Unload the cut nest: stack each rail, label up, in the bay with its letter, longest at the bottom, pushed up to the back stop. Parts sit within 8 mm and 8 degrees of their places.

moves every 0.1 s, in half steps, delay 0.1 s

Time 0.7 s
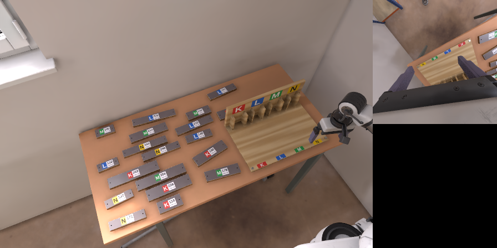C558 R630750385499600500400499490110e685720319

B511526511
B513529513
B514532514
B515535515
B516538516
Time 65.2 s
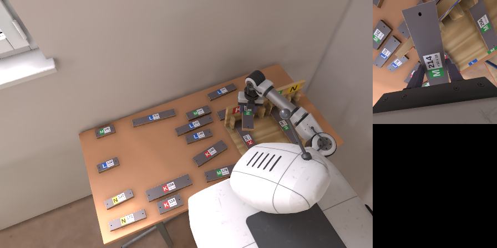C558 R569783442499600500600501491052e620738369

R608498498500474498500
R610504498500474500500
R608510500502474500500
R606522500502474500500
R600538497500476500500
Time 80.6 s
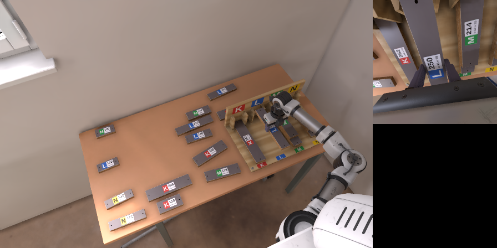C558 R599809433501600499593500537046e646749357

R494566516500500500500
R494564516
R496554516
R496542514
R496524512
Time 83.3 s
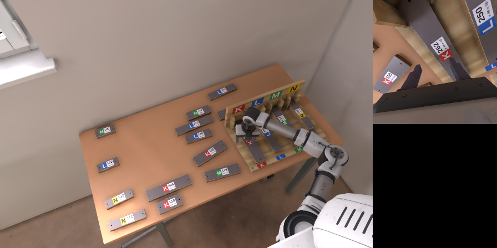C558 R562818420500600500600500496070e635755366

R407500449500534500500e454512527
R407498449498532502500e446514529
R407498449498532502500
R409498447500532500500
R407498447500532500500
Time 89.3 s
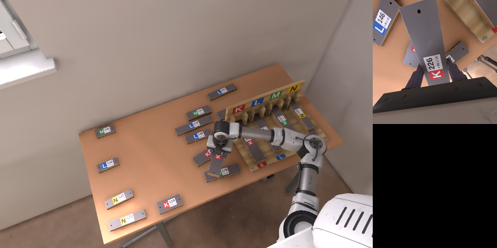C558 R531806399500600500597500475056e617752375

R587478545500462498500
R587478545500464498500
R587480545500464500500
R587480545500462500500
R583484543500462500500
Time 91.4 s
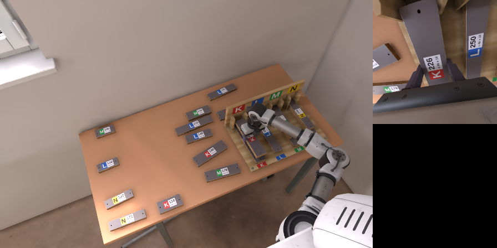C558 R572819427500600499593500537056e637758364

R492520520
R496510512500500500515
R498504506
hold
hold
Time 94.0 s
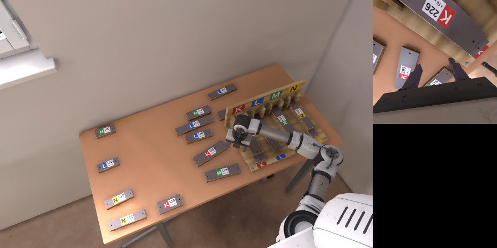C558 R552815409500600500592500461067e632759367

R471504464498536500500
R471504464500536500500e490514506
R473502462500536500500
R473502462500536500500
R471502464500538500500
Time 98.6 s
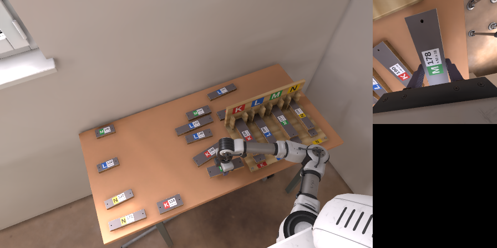C558 R535819386500600500533500406052e624765371

R567470543500466498500
R567474543500464498500
R567478545500464500500
R567482545500464500500e538492473
R569482545500464500500e532496474
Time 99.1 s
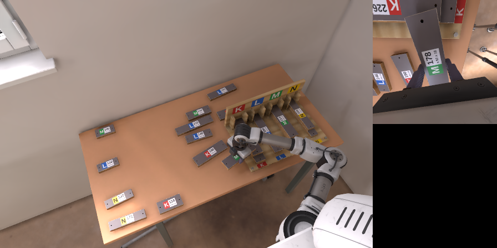C558 R553812398500600500561500421052e637759364

R569484543500464500500e528490476
R567484545502464500500e528486476
R567484545502464500500e522486480
R567484545500464498500e520486482
R567484543500464498500e516488484
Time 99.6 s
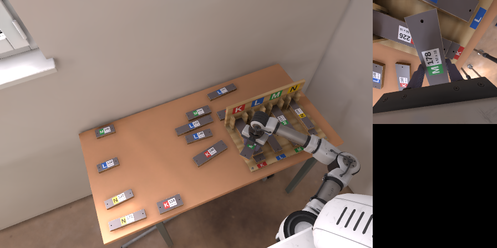C558 R572808410500600500584500446052e645757357

R567484543500464500500
R567482545500464500500
R567484545502464500500
R569482545502464500500
R569482545500464500500
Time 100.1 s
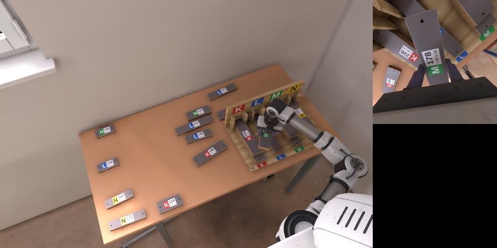C558 R590803422500600500597500477052e649754354

R567484545500464500500
R567486545502464498500
R567486545502464498500
R567488543500464500500
R563492543500466500500
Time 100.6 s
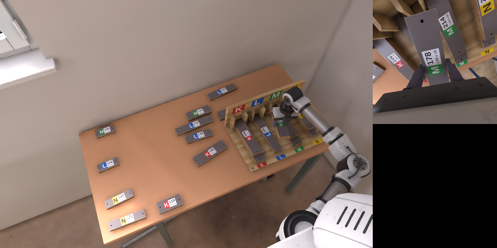C558 R609799434500600500599500511052e649750354

R557498539502470500500
R546518531502476498500
R532536520502482498500
R516542512
R508536504500496500500
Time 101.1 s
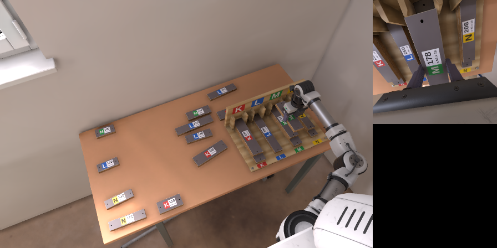C558 R623803443500600500593500535052e647750356

R502520502
hold
hold
hold
R496510508
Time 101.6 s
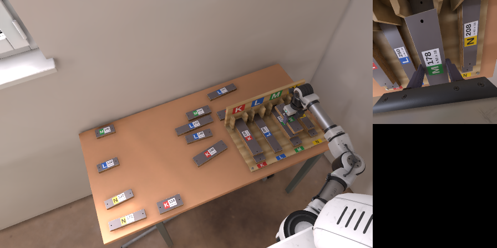C558 R624808444500600500593500537052e646753356

R492524518498500500500
R488538530
R485544538
R485540536
R488530528
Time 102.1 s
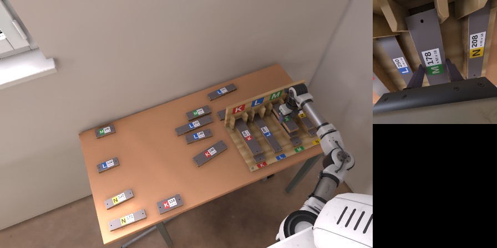C558 R621817451500600498593500537052e638757363

R492518518
R498508512500500500515
R500502506
hold
hold
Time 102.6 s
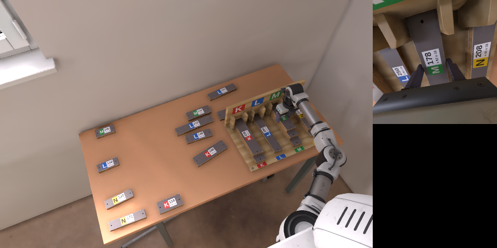C558 R620820454500600498593500537064e635758366

R500500500
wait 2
R500482500502500500500
R496462498
R484452490502500500500
R468458480
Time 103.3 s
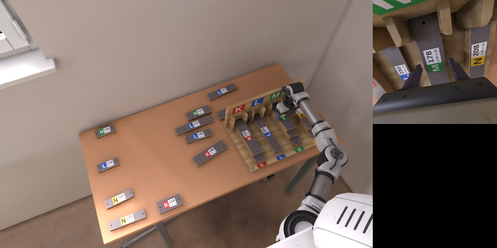C558 R619816454501600499593500537067e635756365

R445476465e520500484
R423494451500500500490
R411502443
R409502441
R407504441
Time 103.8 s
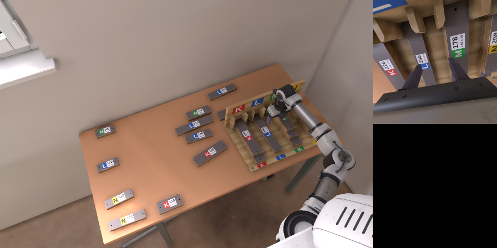C558 R603810444501600501593499537067e641755361

R407506441
R407506441
R407504441498500502500
R407504441498502502500e482514514
R407506443498504500500
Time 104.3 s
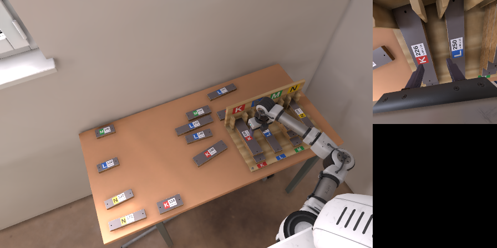C558 R578811428500600501593499537057e640756362

R407506443498506500500
R409504443498510500500
R409504441500516502500
R409504443500522502500
R407504443500526500500e448510529
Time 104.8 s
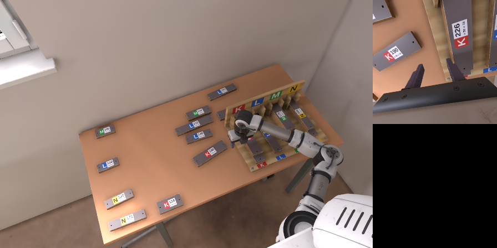C558 R552812412500600500596500529057e631758368

R407502443498530500500e438512531
R407502443500530500500e436512529
R409504443500530500500e434508527
R409504443500530502500
R409504443500530502500
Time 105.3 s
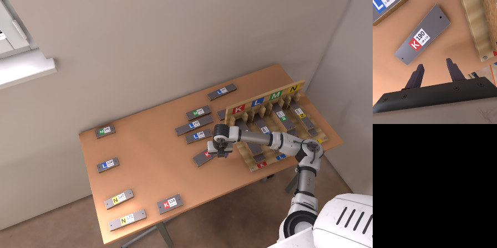C558 R527813396501600500600499503057e615761376

R407504443500530500500
R407502443500530500500
R409502443500530500500
R409502443500530502500
R407504443500530502500e408508503
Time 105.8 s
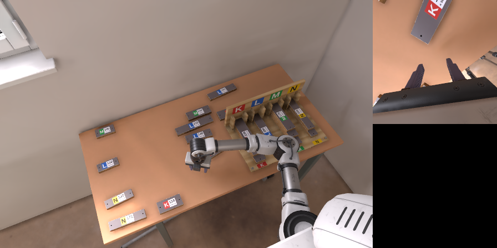C558 R502814381501600500597499475057e592761381

R407504443500530500500e404510497
R407502443500530500500e402508491
R407502443500530502500
R407504443500530502500
R407502443500530502500
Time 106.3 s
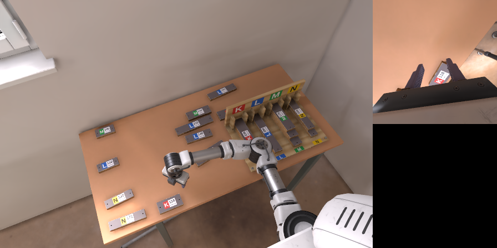C558 R476815365501600500586500448057e565762379

R407502443500530502500
R407502443500530500500
R407502443500530500500
R407502441500530502500
R407502443500530502500
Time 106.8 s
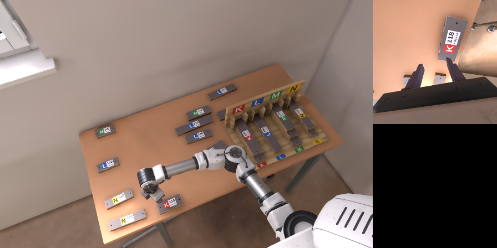C558 R451816349501600500567499426057e538761369

R407502443500530502500
R407502443500528502500
R409502445500528502500
R423502453500524502500
R439504461500520502500
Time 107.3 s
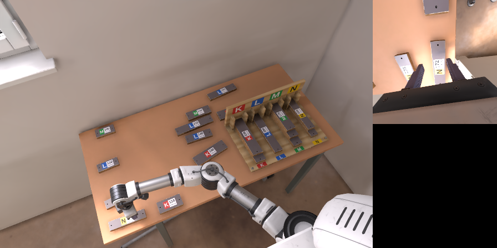C558 R426817333501600500544500410057e515759350

R458512477500512502500
R478518490500506502500
R492516498
hold
R500500500500500500500
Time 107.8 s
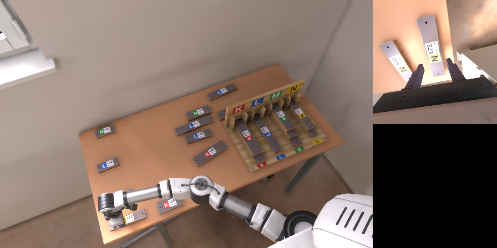C558 R416820327500600500535500406057e506760338

hold
R500502500
R502516500
R504530500500502500500
R504540502
R502544502
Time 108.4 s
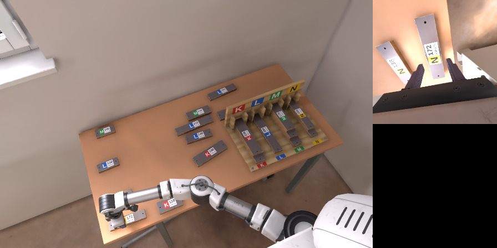C558 R417823327500600500534500406057e507761338

R500540500
R500530498500500500460
R500518500500500500460
R500508500500500500460
hold
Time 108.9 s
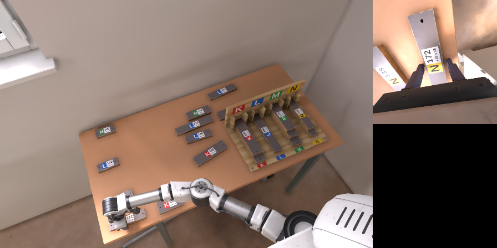C558 R417832327500600500534500406057e507766338

hold
R500500500500500500460
R500500500500500500460
R500500500500500500490
R500500500500500500490
R500500500500500500490
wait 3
R500482500
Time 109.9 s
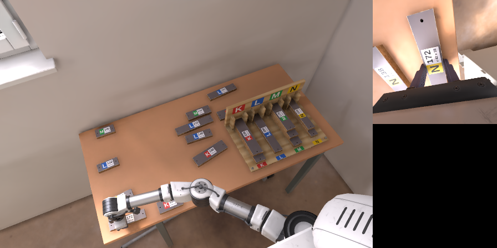C558 R417832327500600500534500406042e507766337

R504462500e504496508
R516450504500496500500e516504522
R532452512500490500500e527510538
R558468521500484500500
R582484527500478500500
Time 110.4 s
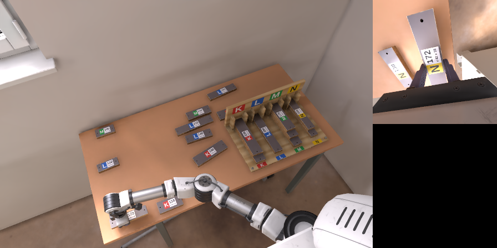C558 R422822329500600500539500408042e510766342

R598492531500474498500
R606492534500472498500
R607492536500470498500
R607492536500470498500
R608492534500470496500
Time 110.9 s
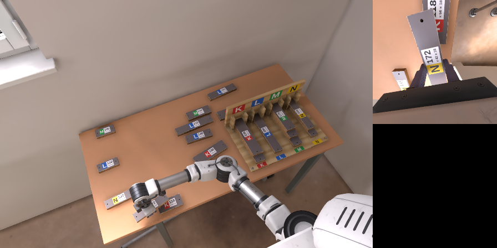C558 R448819338499600500560501420042e532770364

R608492534500470496500
R608492534500470498500e597512539
R608490534500468498500e603506536
R608490534500468498500e607474536
R608492534500470498500e610464530
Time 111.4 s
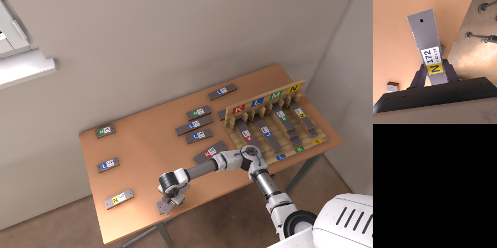C558 R477816347499600500580501441042e559772376

R608492534498470496500e608484518
R608492534498470496500e612472512
R606492534500470498500e616456506
R606490534500470498500e618466496
R606490534498470498500
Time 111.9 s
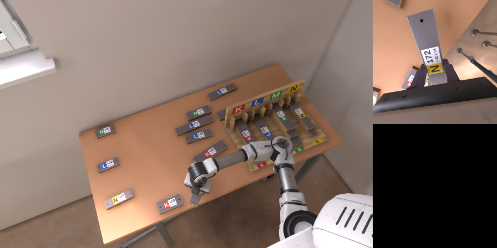C558 R506814356500600501594501465042e590763381

R606490534498472498500
R606488534500472498500
R604488534500470500500
R604490534500470500500
R604490534500470498500e603498441
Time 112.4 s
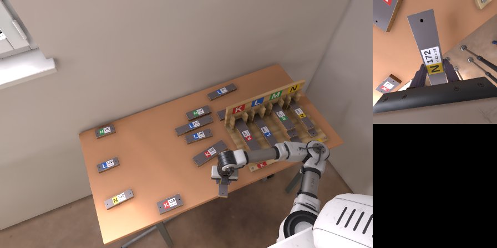C558 R534810366499600500600501492042e622760373

R604490534500470498500
R604490534500470498500
R604488534500470500500
R604488534500472500500
R603488536500474498500
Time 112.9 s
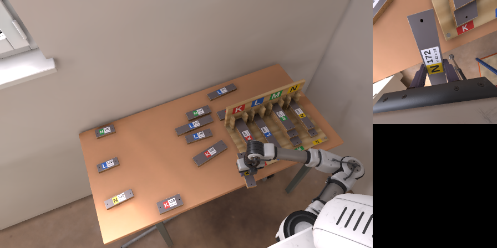C558 R563808375499600500598501520042e648759354

R604490534500478498500e555500425
R604490534500482500500
R604488534500488500500
R603488536500494498500e535460435
R601488535e529456442
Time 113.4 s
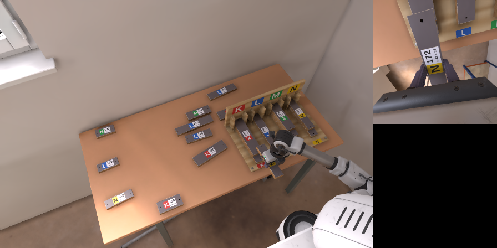C558 R592805384500600500593500536042e663758333

R603488536500498500500e525476444
R603490536
R603488536
R601488535
R603488536
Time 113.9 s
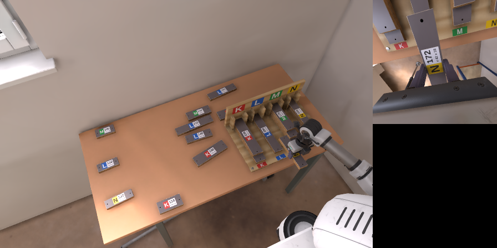C558 R620802394500600499593501537042e669752319

R603488536
R598488533
R590488529
R570492523
R546494517
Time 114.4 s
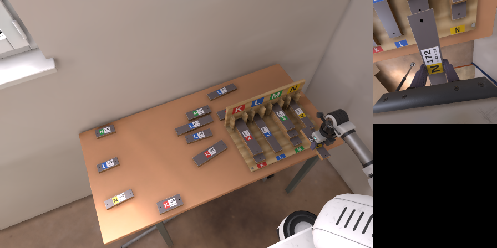C558 R646799402500600499593501537042e670750316

R522498508
R506498502
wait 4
R498500500
hold
hold
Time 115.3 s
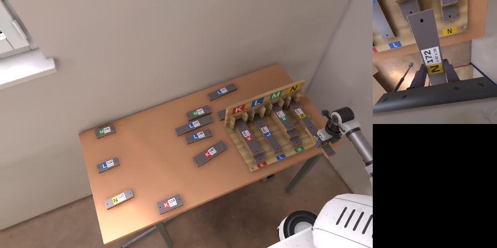C558 R651799404500600499593500537042e670749316

hold
B504499500
B513495500
B526490500
R500504504500500500500 B539486500
B548482500
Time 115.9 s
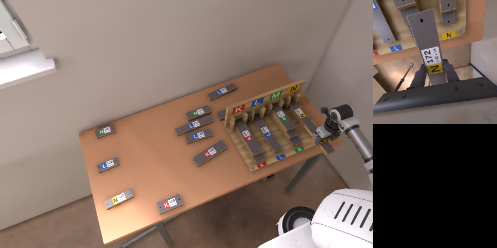C558 R650798409500600500593500537042e670749322

B554479500
B556479500
B555480500
B549482500
B540485500
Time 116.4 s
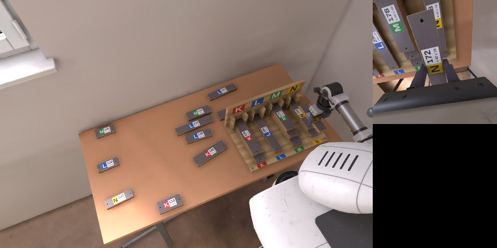C558 R649799443500600500593500537042e669749358

B528489500
B515494500
hold
hold
hold
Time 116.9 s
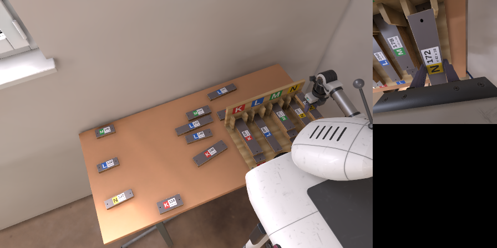C558 R649799455500600499593500537042e669749367

hold
hold
hold
hold
R498512506
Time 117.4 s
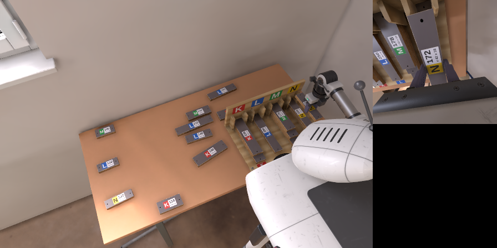C558 R649799454500600500593500537042e669749366

R496528514
R492544520498500500500
R490554524
R490560528
R490558528
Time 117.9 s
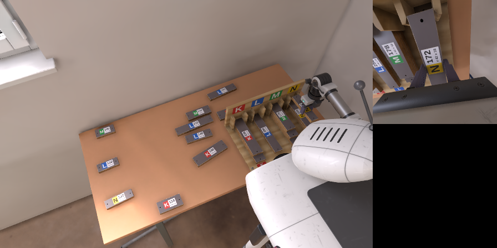C558 R647809459500600498593500537042e668753371

R490546524
R492534522
R494520516
R496510510500500500515
R498504504
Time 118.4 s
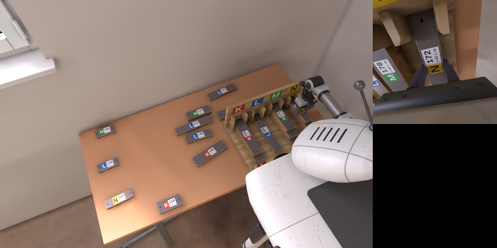C558 R645819464500600498593500537042e665758377

hold
hold
R500500502
hold
hold
hold
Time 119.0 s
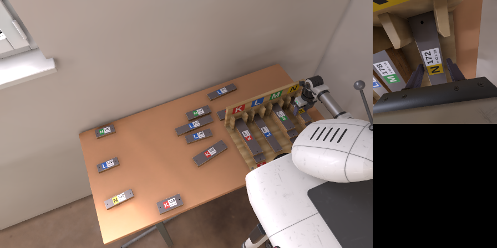C558 R645820465500600499593500537057e665759377

hold
hold
hold
R500500498
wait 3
R500482500502500500500
R498462500504502500500
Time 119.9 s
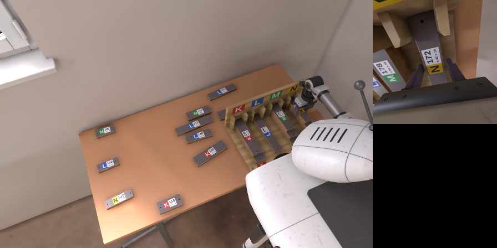C558 R645820465500600499593500537057e665759377

R488446500502504500500
R472438498500508500500
R446442495500516500500
R424448495500524500500
R414450493500526500500e488482528
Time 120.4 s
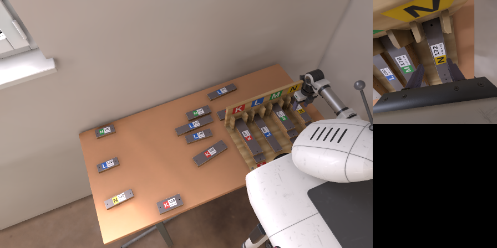C558 R639806464500600500595499530057e665752377

R410448495500528500500
R408450493500528502500
R408450493500528502500
R406450493498528500500
R404454493498530500500
